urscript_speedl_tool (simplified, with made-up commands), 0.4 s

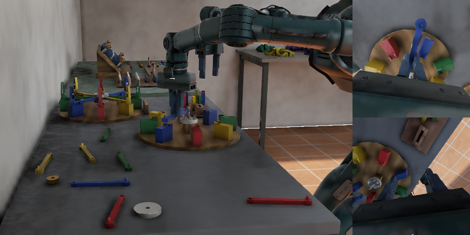R 120 249 1643, -1 100 1, 65 0 76, 69. L 3 321 1348, 1 100 0, -87 1 49, 11. Base. Camera 427, 0 24 97, 100 0 0

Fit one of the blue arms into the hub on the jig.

right: speedl(in_tool([0.000, 0.000, 0.000, 0.00, 0.00, 0.00]), a=5)
right: rq_move(95)
left: speedl(in_tool([-0.085, 0.061, 0.041, 0.01, 0.00, 0.24]), a=5)
left: rq_move(255)
set_base([0.000, 0.000, 0.000])
